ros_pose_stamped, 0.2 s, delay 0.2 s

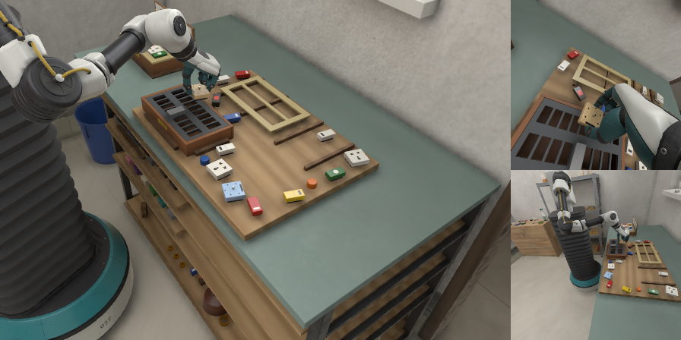R 392 -421 118, -3 16 -99, 88 -47 -10, 24, tips 15 19 124, 16 73 125, 6 43 65, -10 41 58, -21 41 52. Base. Camera -371 -1087 743, 63 39 -67, 56 -83 4
pose: {position: {x: 0.3923, y: -0.4211, z: 0.1178}, orientation: {x: -0.857, y: -0.508, z: -0.027, w: 0.077}}
gripper: {position: 0.0244}
thumb: {thumb_x: 0.0149, thumb_y: 0.0187, thumb_z: 0.1244}
index: {index_x: 0.0159, index_y: 0.0728, index_z: 0.1255}
middle: {middle_x: 0.0063, middle_y: 0.0434, middle_z: 0.0646}
ring: {ring_x: -0.0096, ring_y: 0.0408, ring_z: 0.0577}
little: {little_x: -0.0215, little_y: 0.0410, little_z: 0.0519}
base: {forward: 0.0000, left: 0.0000, turn_left: 0.000}

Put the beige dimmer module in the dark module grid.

pose: {position: {x: 0.3875, y: -0.3859, z: 0.1139}, orientation: {x: -0.812, y: -0.573, z: -0.029, w: 0.105}}
gripper: {position: 0.0097}
thumb: {thumb_x: 0.0169, thumb_y: 0.0397, thumb_z: 0.1194}
index: {index_x: 0.0171, index_y: 0.0537, index_z: 0.1211}
middle: {middle_x: 0.0063, middle_y: 0.0449, middle_z: 0.0627}
ring: {ring_x: -0.0106, ring_y: 0.0434, ring_z: 0.0555}
little: {little_x: -0.0212, little_y: 0.0410, little_z: 0.0518}
base: {forward: 0.0000, left: -0.0001, turn_left: 0.000}
